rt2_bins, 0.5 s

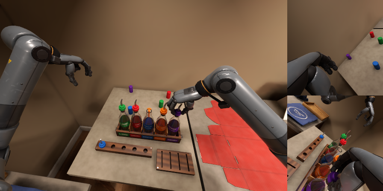R 480 -100 213, 5 3 -100, 7 100 3, 23, tips 15 26 123, 25 64 124, 6 66 123, -14 43 57. L 537 358 320, 7 -1 -100, -97 25 -7, 64, tips 16 -6 123, 27 -87 125, 6 -87 125, -13 -40 66. Base. Head 8 41. Camera 130 13 601, 75 10 -66, 13 -99 0

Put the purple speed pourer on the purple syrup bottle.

0 131 129 139 130 125 127 233 128 128 128 128 128 128 128 128 129 128 128 128 128 128 128 128 128 128 85 128 128 128 128 128 128 128 128 128 128 128 128 128 128 128 128 128
